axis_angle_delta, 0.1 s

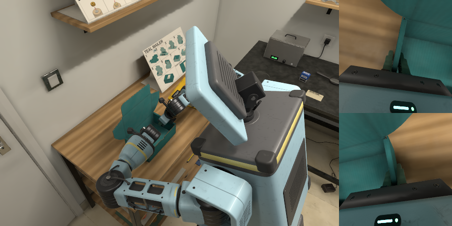R 543 -137 830, 47 0 -88, 1 -100 1, 9. L 534 95 828, 47 9 -88, 1 -99 -10, 15. Base. Camera 1 548 1802, 40 -57 -72, -81 -58 1

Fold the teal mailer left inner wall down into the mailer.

right position: -0.1 -0.1 -0.5; rotation: -0.20 0.87 0.45 1.1; gripper: 0.5
left position: 0.1 -0.1 -1.8; rotation: 0.99 -0.15 -0.01 1.5; gripper: 1.3
